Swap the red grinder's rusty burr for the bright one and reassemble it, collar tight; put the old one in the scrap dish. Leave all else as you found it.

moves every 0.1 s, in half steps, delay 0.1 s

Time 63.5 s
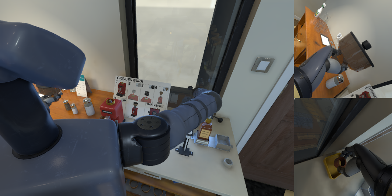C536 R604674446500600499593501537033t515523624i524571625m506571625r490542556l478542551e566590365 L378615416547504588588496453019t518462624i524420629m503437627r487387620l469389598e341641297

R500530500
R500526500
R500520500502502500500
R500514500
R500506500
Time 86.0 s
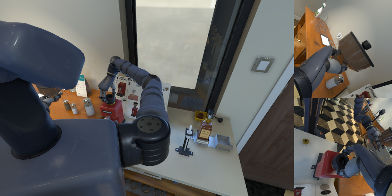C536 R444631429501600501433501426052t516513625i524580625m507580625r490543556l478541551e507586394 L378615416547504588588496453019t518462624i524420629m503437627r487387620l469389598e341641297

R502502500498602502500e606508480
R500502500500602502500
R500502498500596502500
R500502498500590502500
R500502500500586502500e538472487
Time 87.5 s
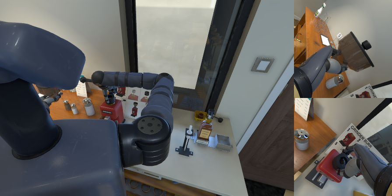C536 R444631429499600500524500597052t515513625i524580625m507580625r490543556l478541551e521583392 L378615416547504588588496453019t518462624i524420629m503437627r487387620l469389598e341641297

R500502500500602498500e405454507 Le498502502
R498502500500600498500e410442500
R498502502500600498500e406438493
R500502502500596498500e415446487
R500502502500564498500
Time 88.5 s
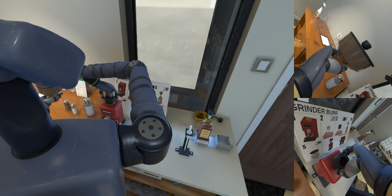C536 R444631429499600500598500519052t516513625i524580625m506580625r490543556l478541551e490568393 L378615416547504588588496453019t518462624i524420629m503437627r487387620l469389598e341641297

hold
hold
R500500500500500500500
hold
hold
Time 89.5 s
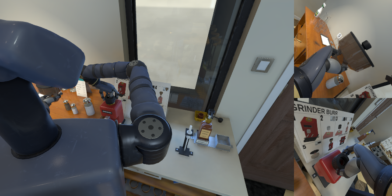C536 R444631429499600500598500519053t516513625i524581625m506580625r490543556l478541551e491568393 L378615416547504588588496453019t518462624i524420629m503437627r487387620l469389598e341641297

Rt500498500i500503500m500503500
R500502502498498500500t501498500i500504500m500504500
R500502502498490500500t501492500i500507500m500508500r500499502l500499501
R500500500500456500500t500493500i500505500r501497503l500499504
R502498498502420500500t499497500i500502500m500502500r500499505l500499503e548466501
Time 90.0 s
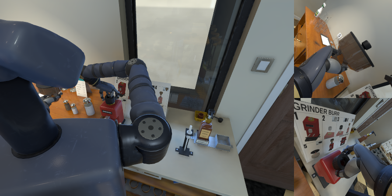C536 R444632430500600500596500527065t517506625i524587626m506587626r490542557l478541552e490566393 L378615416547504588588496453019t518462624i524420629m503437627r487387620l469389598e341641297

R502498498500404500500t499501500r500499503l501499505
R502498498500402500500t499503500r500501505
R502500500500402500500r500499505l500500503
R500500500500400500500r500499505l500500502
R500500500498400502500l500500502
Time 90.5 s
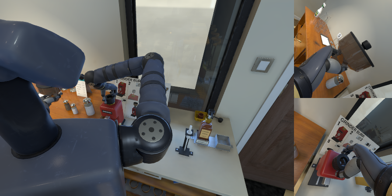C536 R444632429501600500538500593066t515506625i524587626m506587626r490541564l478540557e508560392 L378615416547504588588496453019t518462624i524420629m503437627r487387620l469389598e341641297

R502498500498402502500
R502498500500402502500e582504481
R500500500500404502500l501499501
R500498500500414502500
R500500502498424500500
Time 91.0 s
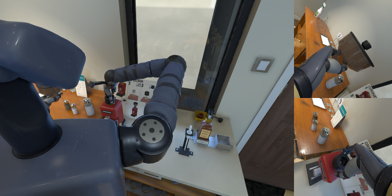C536 R444632429501600500448500586066t515506625i524587626m506587626r490540566l479539560e530561388 L378615416547504588588496453019t518462624i524420629m503437627r487387620l469389598e341641297

R500500502498430500500
R500498502498432502500
R500498502500434502500
R500500502500432502500e500558508
R500502500500426500500
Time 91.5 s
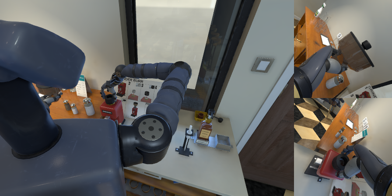C536 R444631429500600500407500536066t515506625i524587626m506587626r490540566l479539560e537567387 L378615416547504588588496453019t518462624i524420629m503437627r487387620l469389598e341641297

R502502500500422500500
R500500500500414500500
R500500500500406500500
R498500500500402500500e409514523
R498500500500400500500
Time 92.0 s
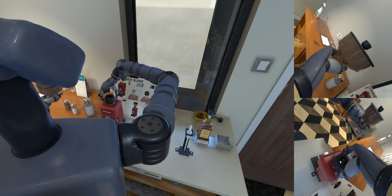C536 R444632429500600500409500458066t515506625i524587626m506587626r490540566l479539560e526581391 L378615416547504588588496453019t518462624i524420629m503437627r487387620l469389598e341641297

R500498500502400500500
R500500498502400498500
R500498498502430498500e408488501
R500498498502470498500
hold
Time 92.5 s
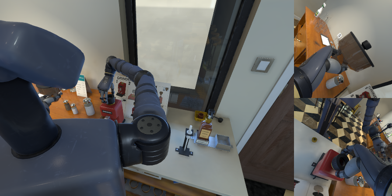C536 R443631429499600500466499406066t515506625i524587626m506587626r490540566l479539560e499581394 L377615416547504588588496453019t518462624i524420629m503437627r487387620l469389598e341641297

hold
hold
R498500500500500498500
Rt500505500i500495500m500494500
Rt500511500i500489500m500489500
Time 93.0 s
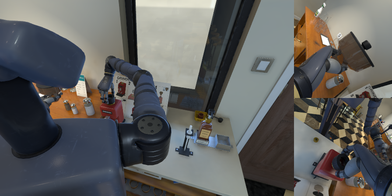C536 R444632429500600500467500406066t515507625i524587626m506587626r490540566l479539560e497580394 L378615416547504588588496453019t518462624i524420629m503437627r487387620l469389598e341641297

R502500502500502500500t500501500i500499500m500499500
Rt500511499i499496500m500496499r500500498l500501498
R500500502500516500500t502525496i498490499m500489497r500500497l500500497
R500500500502552500500t503537491i498482497m499482495l501500497
R502500500502584500500r500500497l501500497e607504500
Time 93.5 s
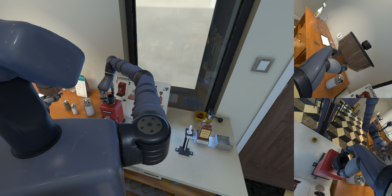C536 R444632430501600500457500410053t516514624i524582626m507582625r490540564l479539558e498581394 L377615416547504588588496453019t518462624i524420629m503437627r487387620l469389598e341641297

R502500500500598502500t502537490i498480497m499480495r500500497
R500500500500600502500m500480495l501500498e611492485
R500498500500600502500r500500497l500500498
R500500500500598500500t502535490l500500498
R500500500500588502500t501534491i499482497m500482496r500501497l500500498e559460480
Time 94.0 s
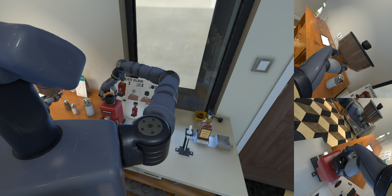C536 R444632430501600500402501479052t516514625i524581625m506581625r490540560l479539554e527580391 L378615416547504588588496453019t518462624i524420629m503437627r487387620l469389598e341641297

R500500500500580502500t501532492i499484497m500484496l500501498
R500500500500574502500t501530494i499486498m500485497r500501498e522444487
R498498500500568500500t502528494i498487498m500486497r500501498
R498498500500566500500t502526495l500501499
R498500500500566500500t502525495i498488498m500487497r499501499e485446495
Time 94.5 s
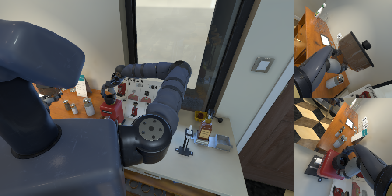C536 R444632429501600500413501548052t514513624i525580625m506580625r490541557l479540552e536566387 L378615416547504588588496453019t518462624i524420629m503437627r487387620l469389598e341641297

R500500500500568500500r499501499l500501499
R498500500500570500500t503526495r499502499
R498500500500578500500t503529494i498486498m500485497
R500500500500590500500t503531493i498486498e440484514
R498500500500598500500t504532493i498485498m500484496
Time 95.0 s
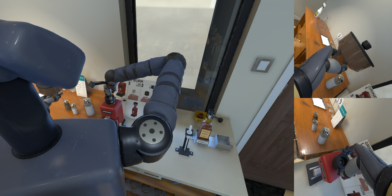C536 R444632429500600500463500593052t514513624i524580625m506580625r490543556l478542551e530558388 L378615416547504588588496453019t518462624i524420629m503437627r487387620l469389598e341641297

R498500500500600498500
R498500502500602498500e407498513
R498500502500602498500
R500500502500602498500
R500500502500602498500t504531494i499487499m500486497e415522503
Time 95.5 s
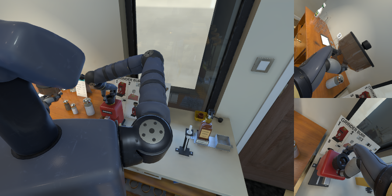C536 R444632429500600500553500585052t514513624i524579625m506580625r490543556l478542551e507557392 L378615416547504588588496453019t518462624i524420629m503437627r487387620l469389598e341641297

R498500500500600498500
R500500500500600500500t505530494
R500500500500574500500
R500500500498534498500t506528495i498488498m500486497
Rt506527495
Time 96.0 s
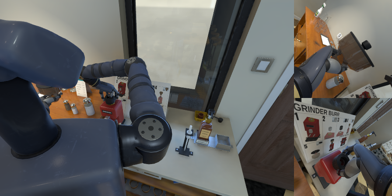C536 R444632429501600501598499521052t513513624i524580626m506581625r490543556l478542551e490564392 L378615416547504588588496453019t518462624i524420629m503437627r487387620l469389598e341641297

R500500500498502500500
Rt505526495m500487497
Rt502513499i499494500m500494499
Rt499500500i501500500m500500501
R500500502498498500500t500498500i500502500m500502500
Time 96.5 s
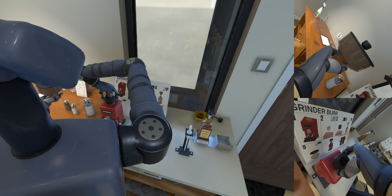C536 R444632429500600501598499519053t514512624i523580626m506581626r490543556l478542551e489565392 L378615416547504588588496453019t518462624i524420629m503437627r487387620l469389598e341641297

Rt500497500i500503500m500503500
R500500500498472500500t501497500i500504500m500504499
R500500498498432500500t501494500i500506500m500506500r500499502l500499502e539470501
R502500498500408500500t501496500i500504500m500503500r500499504l500499503
R502498498500402500500t501498500r501497505l501497504
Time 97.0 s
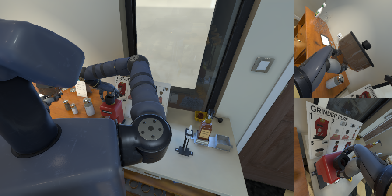C536 R444632430500600500586500552065t514507624i524586626m506587626r490542557l478541552e493562392 L377615416547504588588496453019t518462624i524420629m503437627r487387620l469389598e341641297

R502500498498402500500t501501500r500499506l501499505e579474496
R500500500498402500500m501500500
R500498500500400502500r500500504l500500503
R502500498500400502500e591498487
R502500498500402500500r500500502l500500502
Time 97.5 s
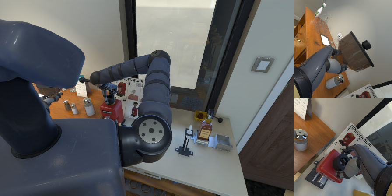C536 R444632430501600500508500600066t515506624i524587626m507587626r490540564l478539558e515557391 L378615416547504588588496453019t518462624i524420629m503437627r487387620l469389598e341641297

R500498500498402500500
R500500502498410502500r500500501e560506484
R502500502498422502500e538492485
R500498502498430502500
R500498502500436502500
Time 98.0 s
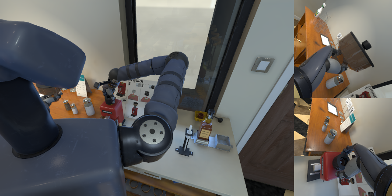C536 R444632429501600500431501572066t515506624i524587626m507587626r490540566l478539559e532557387 L378615416547504588588496453019t518462624i524420629m503437627r487387620l469389598e341641297

R500500502500438502500e521548503
R500500502498438500500
R502500502498434500500
R500500502500428500500
R500500500500422500500
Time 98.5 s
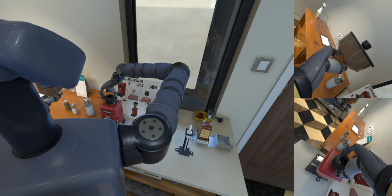C536 R444632430501600499402501519066t515506624i524587626m507587626r490540566l478539559e535568388 L378615416547504588588496453019t518462624i524420629m503437627r487387620l469389598e341641297

R500500498500414500500
R500500500500406500500
R500502500500400500500e406518521
R498502500500400500500
R498500500500400500500
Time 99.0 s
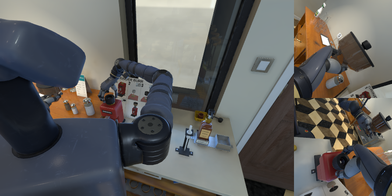C536 R444632430500600500422500438066t515506624i524587626m507587626r490540566l478539559e519579393 L378615416547504588588496453019t518462624i524420629m503437627r487387620l469389598e341641297

R500500498502404500500
R500498498502438498500
hold
R504498501502496498500
R504500501
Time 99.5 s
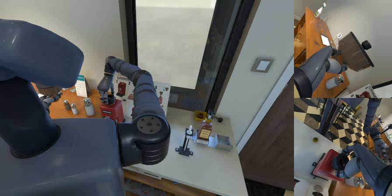C536 R443632429500600499466499406066t515506624i524587626m507587626r490540566l478539559e497580394 L377615416547504588588496453019t518462624i524420629m503437627r487387620l469389598e341641297

hold
Rt500503500i500498500m500497500
Rt500511500i500490500m500489500
Rt500511500
R500500500500502500500t500504500i500495500m500494500
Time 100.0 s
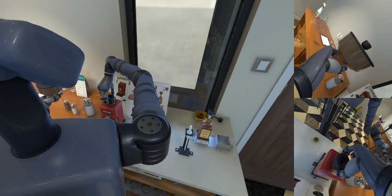C536 R444632429500600500467500406056t515512624i524582626m507582626r490540566l478539559e497580394 L378615416547504588588496453019t518462624i524420629m503437627r487387620l469389598e341641297

R500500500500508500500t500505500i500499500m500497499
R500500502500540500500t501520497i499492499m499491497r500500498l501500498e550492503
R502500502502578500500t503534492i498485497m499484495r500500497
R504500499500596500500t503537491i498482497m499482495l501501497
R502500500500600502500t503538489i498479496m500480494r500500497e614492488
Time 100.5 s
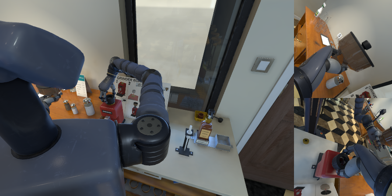C536 R444632430501600501433501426052t515514624i523581625m506580625r490540564l479539558e508579394 L377615416547504588588496453019t518462624i524420629m503437627r487387620l469389598e341641297

R502498498500600502500t504537490r500500497l501500498
R500498498500600502500l500500498
R500498498500592502500t504535491i498481497m499481495r500500497l500500498e565462479
R500498498500582502500t504532492i499483498m499483496l500500498e545440480
R500500498500576502500t504528494i499486498m499485497r500501497l500501498
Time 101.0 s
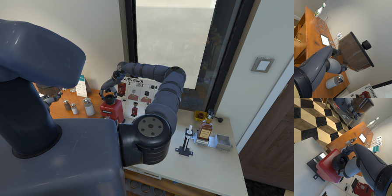C536 R444632430501600500400501507052t514514625i524581625m506580625r490540560l479540554e533574389 L378615416547504588588496453019t518462624i524420629m503437627r487387620l469389598e341641297

R498498498500568502500t503526495m500486497l500501498
R498498498500564500500t503525495i498487498m500487497r500501498l500501498
R500500498500564500500t503524495i499488498e487462497
R500500498500566500500t503524496m500488498r499501499l500501499
R498500498500570500500t503526495m500487497
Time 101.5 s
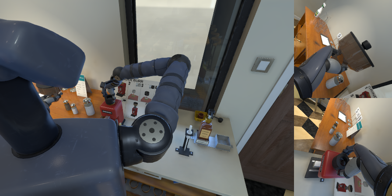C536 R444632429500600500424501565052t514513624i524581625m506580625r490541557l478541552e534560386 L378615416547504588588496453019t518462624i524420629m503437627r487387620l469389598e341641297

R498500498502576500500t504531493i498485498m500485496
R498500498502588500500m499484496r500501499
R498500500500598500500t505532493i498484498
R496500501500600498500r500501499e416494517
R496500501502600498500
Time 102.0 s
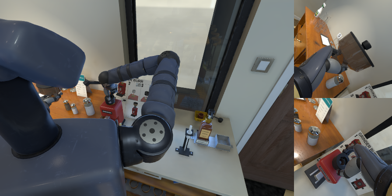C536 R444632429499600499494501600052t514513624i523580625m506579625r490542556l478542551e523557389 L378615416547504588588496453019t518462624i524420629m503437627r487387620l469389598e341641297

R498500500502600498500e408506511
R498500500500602498500t505530493i499486498m501486496
R498500502500602498500e413520504
R498500502500600498500t505529494i499487498
R497500503500600498500
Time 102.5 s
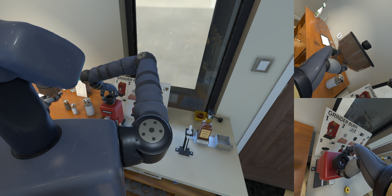C536 R444632429500600500577500563052t513512624i523580625m506579625r490543556l478542551e500559392 L378615416547504588588496453019t518462624i524420629m503437627r487387620l469389598e341641297

R498500502500586498500
R498500500500546498500
R498500502500514498500
hold
hold
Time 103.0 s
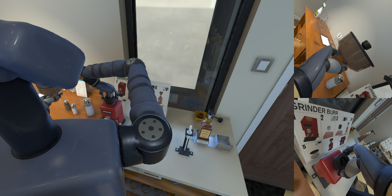C536 R444632429500600500598500520052t513513624i523580625m506579625r490543556l478542551e489566392 L378615416547504588588496453019t518462624i524420629m503437627r487387620l469389598e341641297

R500500502500500500500
Rt507529494
hold
hold
R498500502t505521497i499490499m500490498
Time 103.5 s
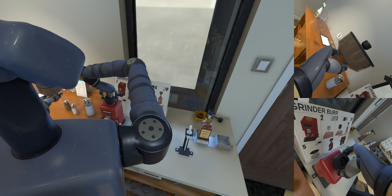C536 R444632429500600501598500520052t514513624i523580625m506579625r490543556l478542551e489565392 L378615416547504588588496453019t518462624i524420629m503437627r487387620l469389598e341641297

Rt501506500i500497500m500497500
R498500502498498498500t500499500i500501500m500501500
R498500502498490498500t500498500i500502500m500502500
R498500502500456500500t500497500i500503500m500503500
R500500502500420500500t501495500i500504500m500504500r500500501
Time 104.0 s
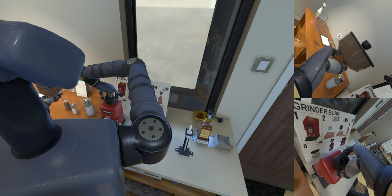C536 R444632429500600500596500527057t513511624i523582625m506582626r490543556l478542551e489565392 L378615416547504588588496453019t518462624i524420629m503437627r487387620l469389598e341641297

R502498498498404498500t501494500i500505500m500506500r500499502l500500503e564466500
R502498498498402498500t501497500i500503500m500504500r500498506l501498505
R500498498500402500500r500499504l501497506
R500500498500402500500t501501500l500498503e587482492
R502500500498400500500r500498503l500500502
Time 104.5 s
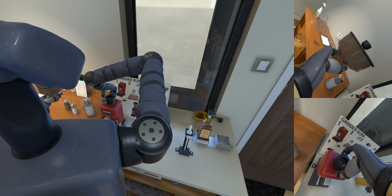C536 R444632430501600500538499593067t514506624i523587625m506587626r490541561l479540556e507559392 L378615416547504588588496453019t518462624i524420629m503437627r487387620l469389598e341641297

R502500500498400500500r500498503l500500502e589498486
R502500500498402502500
R500498500498404502500r500500502
R500500500500414502500l501500501e550500484
R500500502500426502500
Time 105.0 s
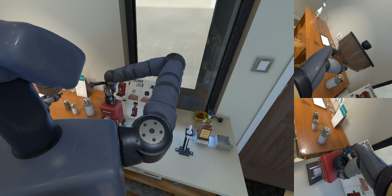C536 R444632429501600500448501585066t515506624i523587625m506587626r490539564l478539559e529559388 L378615416547504588588496453019t518462624i524420629m503437627r487387620l469389598e341641297

R500498502498434502500r500501501
R500498502498436502500r500501501
R501500504500438500500e517554504
R502500502500438500500
R502502500500432500500
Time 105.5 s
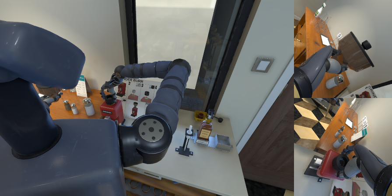C536 R444632429501600500408501539066t515506624i523587625m506587626r490540566l479540559e535565387 L378615416547504588588496453019t518462624i524420629m503437627r487387620l469389598e341641297

R500500500500426500500
R500500500500420500500
R500500500500410500500e437536523
R500500500500402500500
R498500500500400500500e398514521
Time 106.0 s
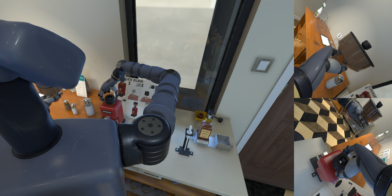C536 R444632429500600500407500464066t515506624i523587625m506587626r490540566l479540559e528578391 L378615416547504588588496453019t518462624i524420629m503437627r487387620l469389598e341641297

R498502498500400498500
R500500498502400498500
R500500498502416498500
R500498500500454498500
hold
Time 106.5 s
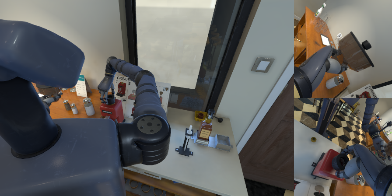C536 R443632429499600499465499406066t515506624i523587625m506587626r490540566l479540559e500581394 L377615416547504588588496453019t518462624i524420629m503437627r487387620l469389598e341641297

hold
hold
hold
Rt500503500i500498500m500497500
Rt500512500i500489500m500489500
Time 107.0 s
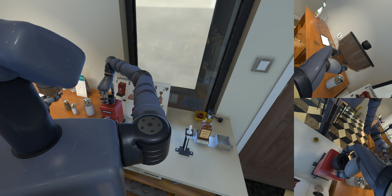C536 R444632429500600499467499406066t515506624i523587625m506587626r490540566l479540559e497581394 L378615416547504588588496453019t518462624i524420629m503437627r487387620l469389598e341641297

R502500500502502500500t500506500i500498500m500498499
R502500500502510500500t501517498i500492499m500492498r500500498l500500498e515494503
R502500502500544500500t502530494i499487498m500488496r500500497
R502500500500580500500t504537491i499481497m500482496l500500497e597498502
R502500500500596500500r500500497
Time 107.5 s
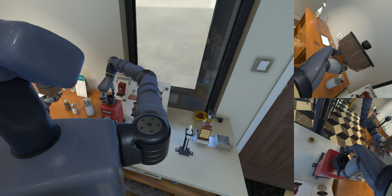C536 R444632430501600500446501416053t515514624i524582625m506582625r490540564l479540558e502580394 L377615416547504588588496453019t518462624i524420629m503437627r487387620l469389598e341641297

R502500498500600502500t504537490i498479497m500481496r500500497l501501498e616490486
R500500498502600502500l501501498
R500500498500594502500r500500497l501501498
R500500498500568502500t505536491i497481497m499483496l500500498
R500500498500540502500t505533492i497483498m499484497r500501497l500500498e528480489
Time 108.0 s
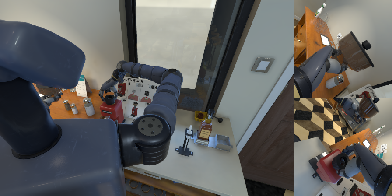C536 R444632429501600500401501489052t514514624i525580625m507581625r490540560l479541554e530577390 L378615416547504588588496453019t518462624i524420629m503437627r487387620l469389598e341641297

R500500498500528502500t505530493i497485498m499485497l500500498
R498500498500526500500t505528494i498486498m500487497r500501498l500501498
R498500498500524500500t504527495m500488497e509472494
R500500498500524500500t504526495i498487498r499501499l500501499
R500500498500526500500
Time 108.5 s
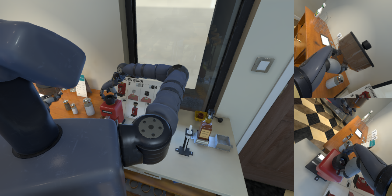C536 R444632429500600500401500516052t515513624i524581625m505580625r490541557l478541552e535571388 L378615416547504588588496453019t518462624i524420629m503437627r487387620l469389598e341641297

R500500498500524500500r499501499
R500500500500522500500t504529494i499486498m501487497r500502499
R500500500502522500500t504532493i499484498m501486497
R498500498502520500500t503533492i498483497
R498500498500520500500e495476497
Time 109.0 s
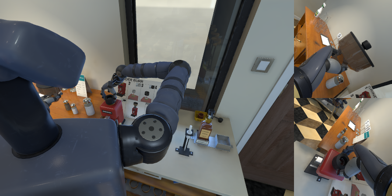C536 R444632429500600500407500538052t515513624i524581625m506580625r490543556l478542551e536566387 L378615416547504588588496453019t518462624i524420629m503437627r487387620l469389598e341641297

R498500498500520500500
R498500500500520500500t505532493i498484498
R498500500500520500500
R500500500500520500500
R498500500500520500500t504531493i498485498m500487497
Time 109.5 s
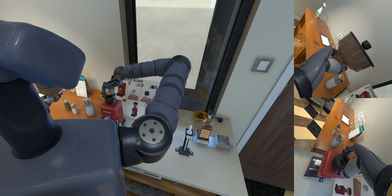C536 R444632429500600500416500555052t515513624i524581625m506580625r490543556l478542551e535561386 L378615416547504588588496453019t518462624i524420629m503437627r487387620l469389598e341641297

R498500498500532500500e496496501
R500500498502552500500
R498500500502568500500
R498500500500580500500t504530494
R498500500500592500500
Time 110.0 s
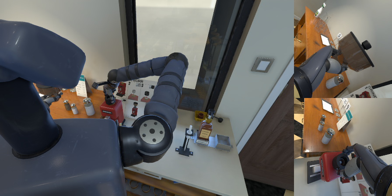C536 R444632429500600500449500586052t515513624i523581625m506580625r490543556l478542551e531558387 L378615416547504588588496453019t518462624i524420629m503437627r487387620l469389598e341641297

R498500500502578500500
R498500500502554500500
R498500500502538498500
R498500500500534498500t504530493e462492505
R498500502500534500500
